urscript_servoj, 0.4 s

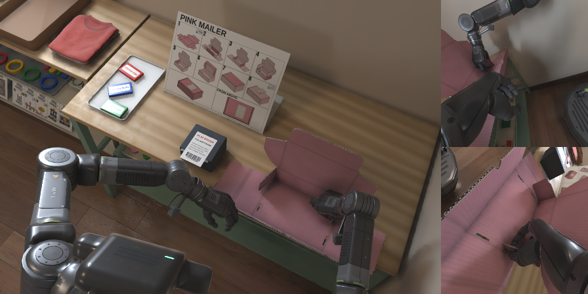R joints 44 19 -27 64 47 -78 -75, 581 -218 767, 22 -30 -93, 14 95 -27, 23, tips 10 32 124, 19 45 118, 5 94 124, -11 41 107, -27 75 108. L joints 60 45 -87 100 98 -36 -35, 386 62 790, -12 -21 -97, -27 95 -17, 21, tips 15 -29 124, 21 -65 125, 4 -65 126, -12 -65 122, -28 -67 109. Torso joints 296. Base. Camera -14 -135 1924, 48 25 -84, 47 -88 1
servoj([0.7749, 0.3378, -0.4658, 1.1146, 0.8277, -1.3641, -1.3172]) # right
rq_move(195) # right
set_thumb([0.010, 0.032, 0.124]) # right
set_index([0.019, 0.045, 0.118]) # right
set_middle([0.005, 0.094, 0.124]) # right
set_ring([-0.011, 0.041, 0.107]) # right
set_little([-0.027, 0.075, 0.108]) # right
servoj([1.0429, 0.7861, -1.5108, 1.7507, 1.7132, -0.6290, -0.6059]) # left
rq_move(200) # left
set_thumb([0.015, -0.029, 0.124]) # left
set_index([0.021, -0.065, 0.125]) # left
set_middle([0.004, -0.065, 0.126]) # left
set_ring([-0.012, -0.065, 0.122]) # left
set_little([-0.028, -0.067, 0.109]) # left
set_torso([0.296])
set_base([0.000, 0.000, 0.0000])

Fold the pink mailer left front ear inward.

servoj([0.7805, 0.3290, -0.4850, 1.0690, 0.7999, -1.3587, -1.3135]) # right
rq_move(233) # right
set_thumb([0.012, 0.044, 0.121]) # right
set_index([0.020, 0.042, 0.117]) # right
set_middle([0.006, 0.096, 0.127]) # right
set_ring([-0.010, 0.036, 0.103]) # right
set_little([-0.030, 0.077, 0.108]) # right
servoj([1.0371, 0.7274, -1.4698, 1.5968, 1.8208, -0.6833, -0.7467]) # left
rq_move(198) # left
set_thumb([0.015, -0.029, 0.125]) # left
set_index([0.021, -0.064, 0.124]) # left
set_torso([0.295])
